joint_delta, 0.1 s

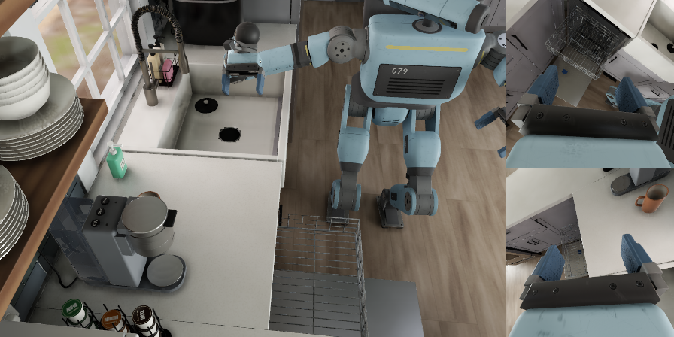R joints 10 72 37 117 -107 85 26, 476 -602 1267, 84 -1 -55, -11 -98 -15, 94. L joints 69 24 -33 103 -97 86 1, 602 89 1242, 25 -76 -59, -92 -38 10, 94. Torso joints 255. Camera 1503 -443 2049, -67 -9 -74, -11 99 -2

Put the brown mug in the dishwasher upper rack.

R470475481491393474539500
